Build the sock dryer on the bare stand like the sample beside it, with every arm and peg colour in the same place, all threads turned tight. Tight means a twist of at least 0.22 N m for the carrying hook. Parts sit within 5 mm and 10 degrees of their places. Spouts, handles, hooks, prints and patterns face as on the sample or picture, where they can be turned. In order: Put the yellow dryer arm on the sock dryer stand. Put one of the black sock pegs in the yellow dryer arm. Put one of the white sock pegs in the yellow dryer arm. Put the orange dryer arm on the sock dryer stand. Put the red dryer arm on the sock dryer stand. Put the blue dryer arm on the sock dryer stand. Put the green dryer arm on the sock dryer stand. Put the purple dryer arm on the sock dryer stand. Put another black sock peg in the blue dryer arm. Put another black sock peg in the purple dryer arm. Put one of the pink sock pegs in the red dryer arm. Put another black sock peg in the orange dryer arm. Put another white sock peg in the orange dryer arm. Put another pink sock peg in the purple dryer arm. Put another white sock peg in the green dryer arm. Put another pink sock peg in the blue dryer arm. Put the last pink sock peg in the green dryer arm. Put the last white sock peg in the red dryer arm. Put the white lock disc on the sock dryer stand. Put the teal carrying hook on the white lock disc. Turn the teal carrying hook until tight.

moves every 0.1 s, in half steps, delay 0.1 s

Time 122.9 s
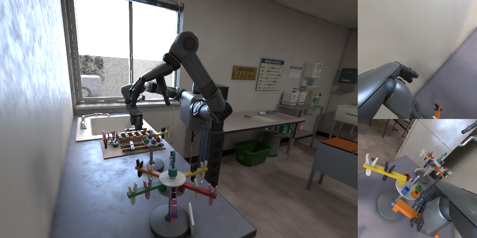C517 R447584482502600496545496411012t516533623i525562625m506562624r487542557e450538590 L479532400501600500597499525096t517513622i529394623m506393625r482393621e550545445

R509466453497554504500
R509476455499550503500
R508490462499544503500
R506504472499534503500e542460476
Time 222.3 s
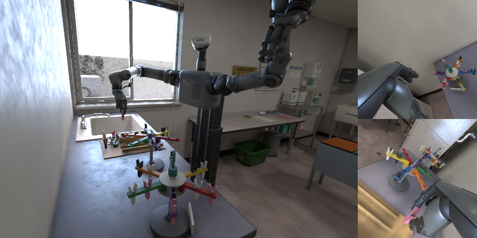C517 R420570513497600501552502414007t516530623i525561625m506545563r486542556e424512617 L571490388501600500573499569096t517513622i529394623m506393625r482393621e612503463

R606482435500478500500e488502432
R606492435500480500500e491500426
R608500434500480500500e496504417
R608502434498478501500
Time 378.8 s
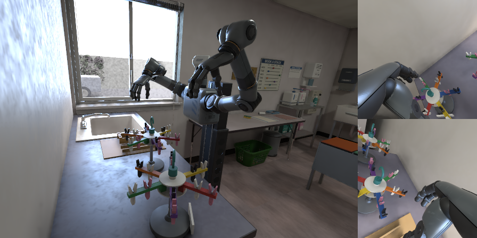C517 R447547512499600499454499411070t517503623i528590625m506590625r484590621e446518619 L525520396501600501590499544096t517513622i529394623m506393625r482393621e586533456

R477506548502478499500e500516552
R486512530502486499500e500512531
R493510513502494499500
L502500499
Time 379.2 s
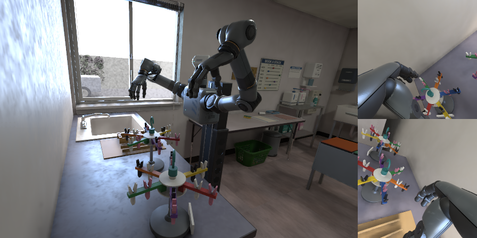C517 R443548521499600500467500406070t517503623i528590625m506590625r484590621e446521632 L525520396501600501590499544096t517513622i529394623m506393625r482393621e586533456

hold
hold
R499500503 L498500501
hold
hold
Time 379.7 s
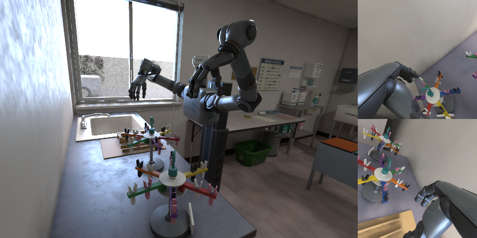C517 R443549521500600500467500406070t517503623i528590625m506590625r484590621e446522632 L525520396501600501590499544096t517513622i529394623m506393625r482393621e586533456

hold
hold
hold
hold
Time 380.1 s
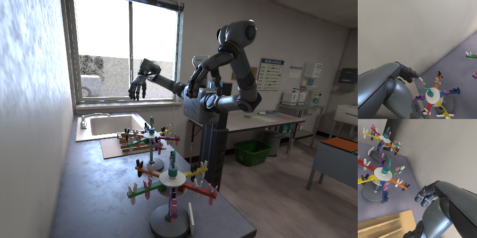C517 R443549521500600500467500406070t517503623i528590625m506590625r484590621e446522632 L524520396501600500590499544096t517513622i529394623m506393625r482393621e586533456

hold
hold
hold
hold
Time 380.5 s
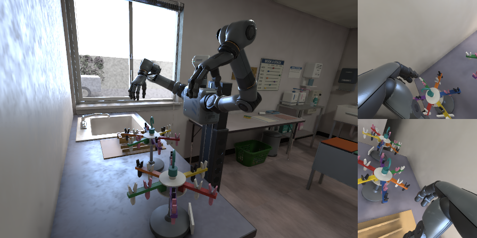C517 R443549521500600500467500406070t517503623i528590625m506590625r484590621e446522632 L524520396501600500590499544096t517513622i529394623m506393625r482393621e586533456

done
